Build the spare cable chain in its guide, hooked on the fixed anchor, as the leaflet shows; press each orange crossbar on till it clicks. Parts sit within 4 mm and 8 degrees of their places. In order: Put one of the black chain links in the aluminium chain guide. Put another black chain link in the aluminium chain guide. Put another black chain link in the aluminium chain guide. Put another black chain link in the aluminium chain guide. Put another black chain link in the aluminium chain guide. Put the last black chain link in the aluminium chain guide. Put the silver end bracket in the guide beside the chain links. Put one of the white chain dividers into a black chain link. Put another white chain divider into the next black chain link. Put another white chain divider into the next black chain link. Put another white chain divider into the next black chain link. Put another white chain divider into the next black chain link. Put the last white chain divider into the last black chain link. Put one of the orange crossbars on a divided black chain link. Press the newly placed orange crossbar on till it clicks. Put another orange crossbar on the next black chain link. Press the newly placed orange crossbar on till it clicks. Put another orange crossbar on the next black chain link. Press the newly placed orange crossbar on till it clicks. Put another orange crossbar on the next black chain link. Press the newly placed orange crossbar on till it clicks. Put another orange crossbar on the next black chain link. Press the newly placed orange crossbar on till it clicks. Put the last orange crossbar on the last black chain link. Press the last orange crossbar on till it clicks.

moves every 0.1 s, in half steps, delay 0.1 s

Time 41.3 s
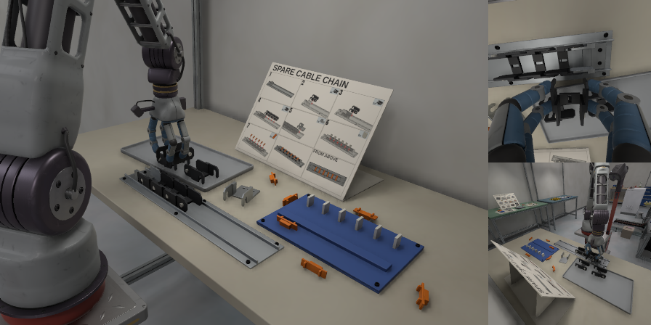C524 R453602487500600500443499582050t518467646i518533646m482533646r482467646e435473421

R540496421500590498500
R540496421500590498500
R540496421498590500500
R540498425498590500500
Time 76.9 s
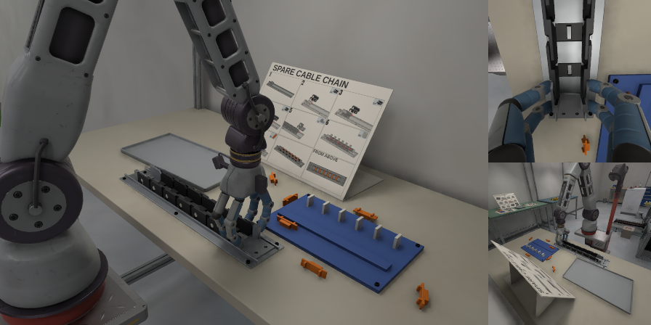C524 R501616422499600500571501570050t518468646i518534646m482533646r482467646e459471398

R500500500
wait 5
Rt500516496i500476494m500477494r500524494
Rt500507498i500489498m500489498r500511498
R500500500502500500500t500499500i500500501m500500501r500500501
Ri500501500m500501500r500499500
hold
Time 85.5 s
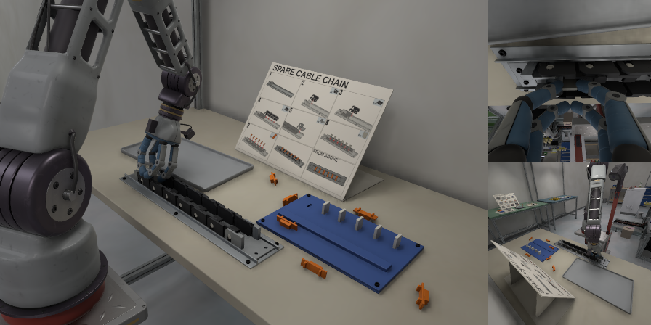C524 R443613477470591471570500429018t518484647i518517647m482508644r482492644e442483437

Rt500505498i500491497
hold
Ri500492497m500501500r500499500
R500500500
Ri500492498
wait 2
Rt500503499i500495499
Rt500501500i500499500
Rt500499500i500501500
Rm500501500r500499500
Rt500499500i500501500m500502500r500498500
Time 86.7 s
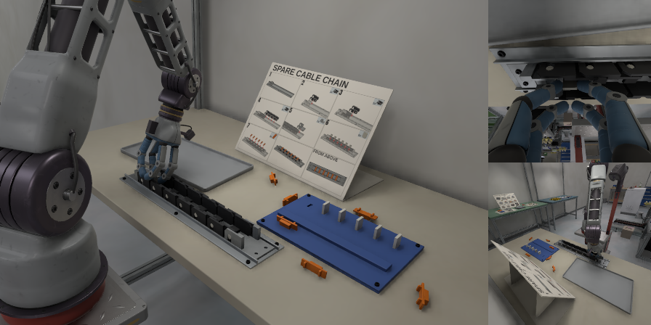C524 R443614477470591471570500429021t518483647i518519647m482510644r482491644e442484438

Rt500499500i500501500
Rt500495499i500504499m500505500r500495500
Rt500494499i500506499m500509501r500490501
Rt500496500i500504500m500509502r500490502
Ri500501500m500507502r500492502
R500496500m500504501
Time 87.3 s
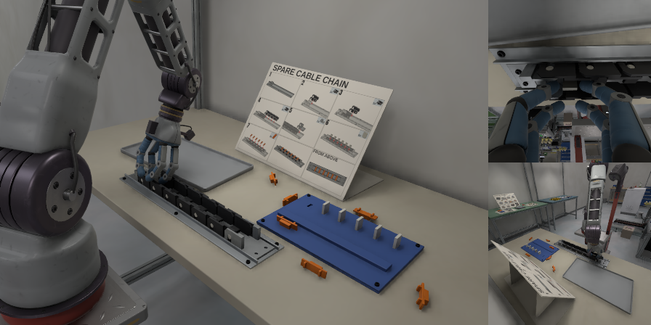C524 R443614477470591471570500429031t518477646i518524646m482518645r482482645e442484438

R500484500m500503501r500497501
R504468499500504500500
R515454496500508498500
R534452491501516496500t500499500i500501500m500502500r500498500
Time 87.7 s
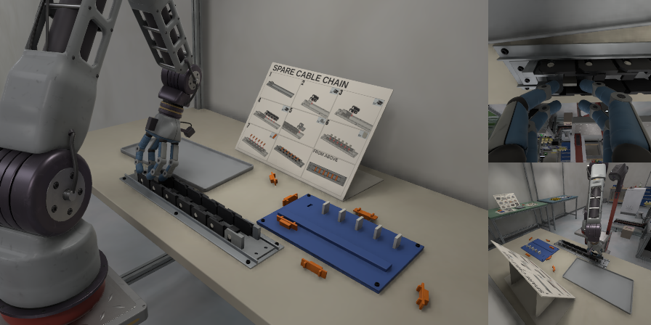C524 R443611477470591471569500428031t518477647i518524647m482522647r482478647e442482435

R562464481501528492500
R589480475503538490500r500499500
R605494471503546490500
R614498471503550490500
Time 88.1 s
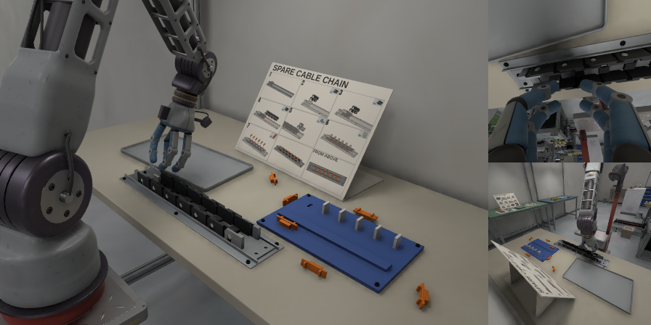C524 R455603474469593478555499416032t518476647i518524647m482524647r482476647e445478427

R616502471503552490500
R616500471503552492500
R618502471503552494500
R620500470503552496500
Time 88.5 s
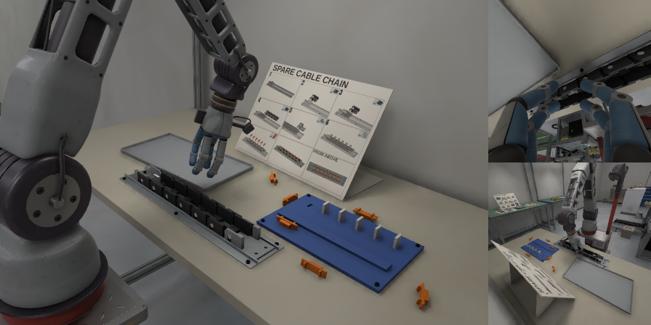C524 R479603468469595492521499402032t518476647i518524647m482524647r482476647e456477420

R620500470504552499500
R620500470504552501500
R620500472504552503500
R622500472503552505500
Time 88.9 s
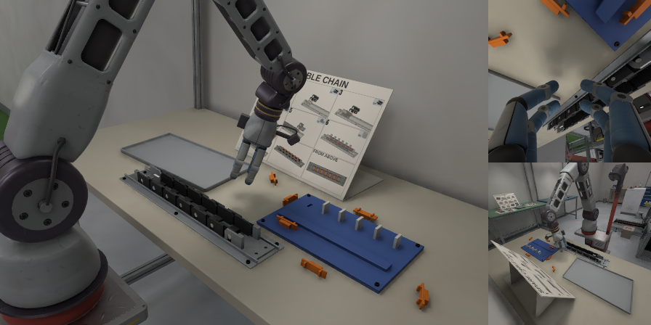C524 R504603462469595507483501402032t518476647i518524647m482524647r482476647e468480414

R624500470503552507500
R622500470503550507500
R618502471505548509500
R601510475505542509500
